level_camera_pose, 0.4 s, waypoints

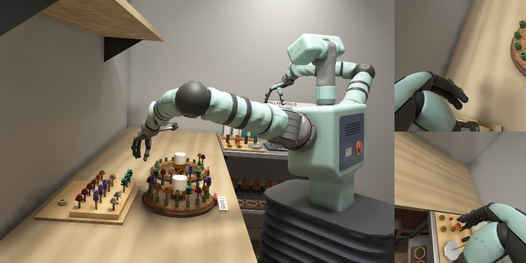R 405 144 1624, 0 100 0, -72 0 70, 81, tips 13 -10 103, 18 89 104, 3 90 105. L -183 335 1134, -2 100 -1, 75 0 -66, 29, tips 13 -19 105, 20 -60 105, 6 -60 105. Base. Camera 454, 1 20 98, 100 -7 0
R601536656500600500428500570081t500500500i500500500m500500500 L454584533498600499575500434029t500500500i500500500m500500500 B500500500

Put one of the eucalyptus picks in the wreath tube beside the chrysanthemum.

L446589525500600500571500430029t500499500m500501500
